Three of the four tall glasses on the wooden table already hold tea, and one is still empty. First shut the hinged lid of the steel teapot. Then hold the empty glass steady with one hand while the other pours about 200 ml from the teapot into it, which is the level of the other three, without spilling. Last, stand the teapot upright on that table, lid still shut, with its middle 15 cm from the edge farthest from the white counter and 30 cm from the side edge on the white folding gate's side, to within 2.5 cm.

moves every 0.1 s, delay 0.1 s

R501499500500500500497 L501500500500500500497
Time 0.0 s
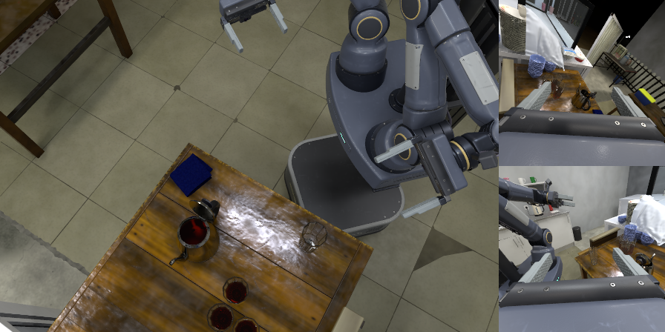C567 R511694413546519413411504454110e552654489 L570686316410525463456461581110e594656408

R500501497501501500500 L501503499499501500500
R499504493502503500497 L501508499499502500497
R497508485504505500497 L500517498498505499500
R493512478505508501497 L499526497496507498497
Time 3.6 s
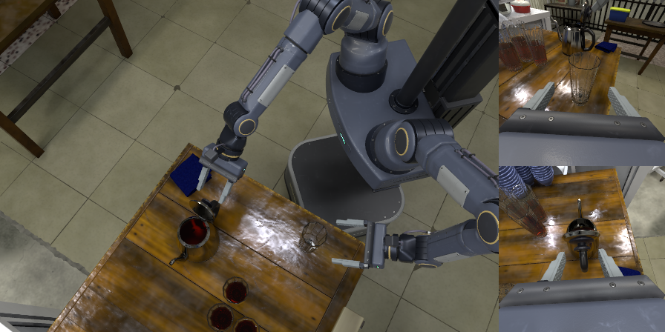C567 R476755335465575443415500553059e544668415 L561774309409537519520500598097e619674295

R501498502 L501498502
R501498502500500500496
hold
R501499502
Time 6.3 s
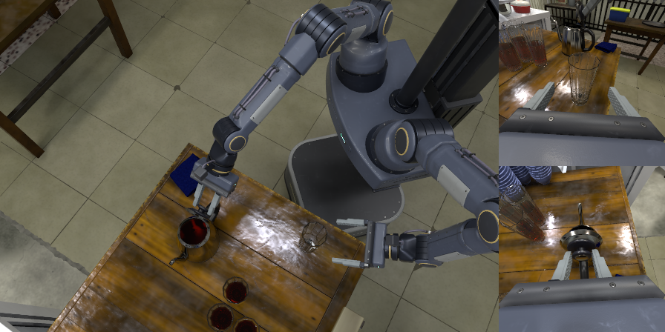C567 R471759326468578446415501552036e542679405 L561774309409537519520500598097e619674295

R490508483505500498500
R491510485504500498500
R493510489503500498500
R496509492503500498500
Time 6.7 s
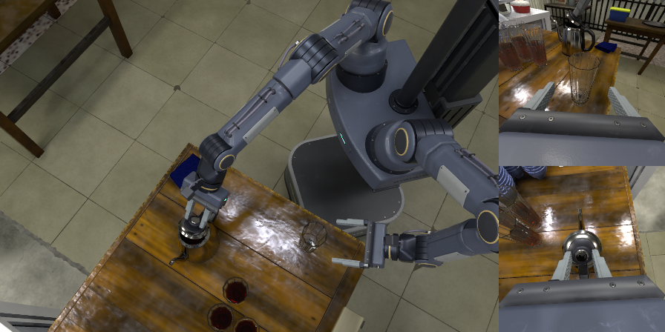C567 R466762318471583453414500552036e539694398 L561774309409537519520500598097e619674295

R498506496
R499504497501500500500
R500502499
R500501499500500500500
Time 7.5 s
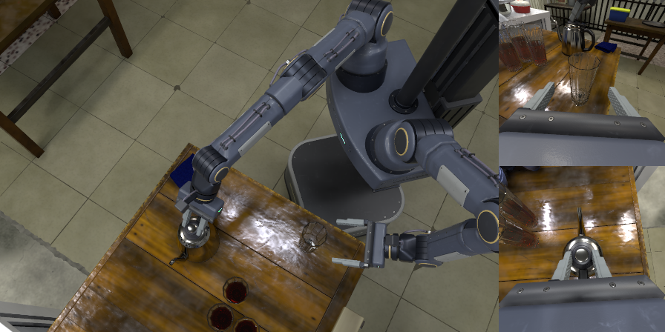C567 R464766315473586456415500552036e535707396 L561774309409537519520500598097e619674295

R501499500500500500500
R501499500
hold
R501500500
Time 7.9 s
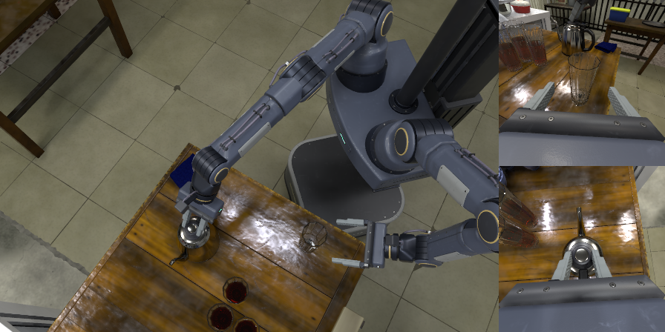C567 R464767315473586457415500552036e535708396 L561774309409537519520500598097e619674295

hold
R501500500499500500514
hold
hold
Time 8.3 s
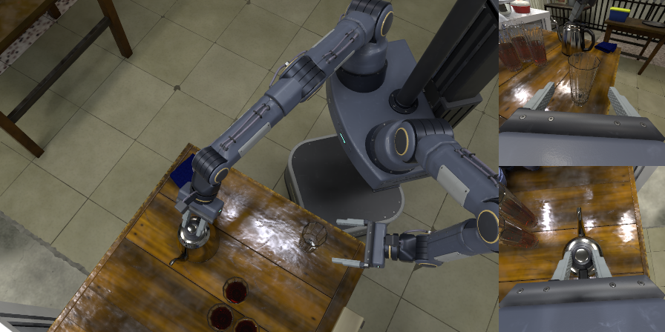C567 R464767315473586456415500552036e535709396 L561774309409537519520500598097e619674295

hold
hold
R500499502500500500500
R501498503
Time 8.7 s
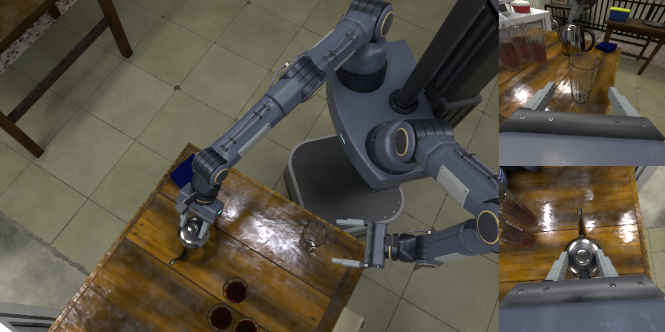C567 R464767314473586456415500552050e535709396 L561774309409537519520500598097e619674295

R502497505
R505494507
R508494513501500499500
R511494519503500498500
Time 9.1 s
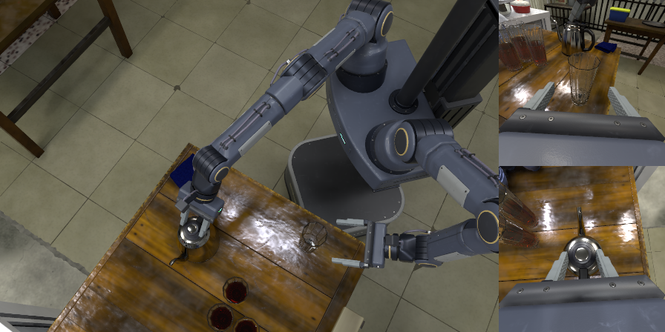C567 R465766316473586456415500552050e536705396 L561774309409537519520500598097e619674295

R515499526505500497500
R517506529507500496500
R517514528509500495500
R515520524509500495500
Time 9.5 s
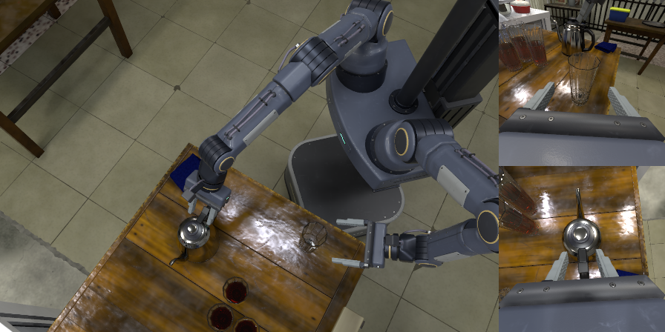C567 R470766325477589462415500552050e540692398 L561774309409537519520500598097e619674295

R511527519507500496500
R507529513505500497500
R504528508504500498500
R503524505503500498500
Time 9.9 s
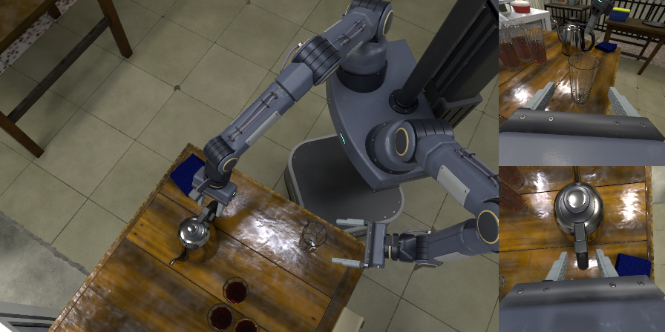C567 R475777332482594471415500552050e541693397 L561774309409537519520500598097e619674295

R502517504
R502510503
R502504502
R501501501
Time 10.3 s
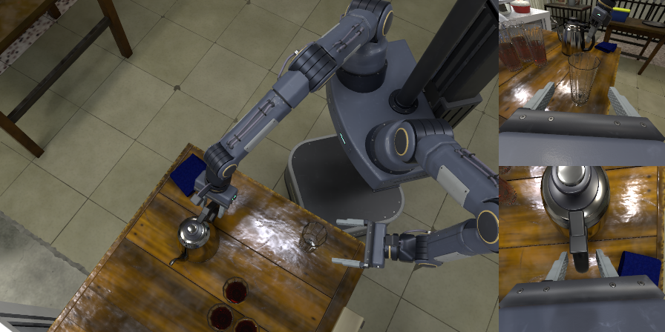C567 R476785334484595474415500552050e540697396 L561774309409537519520500598097e619674295

hold
hold
R500502500500500500492
R499506498500500500488
R498512497
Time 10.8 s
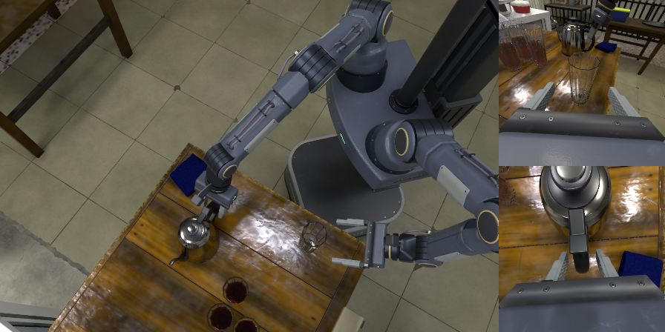C567 R476786334484595474415500552050e540698396 L561774309409537519520500598097e619674295

R497516496
R498514497
R499509498
R500504499
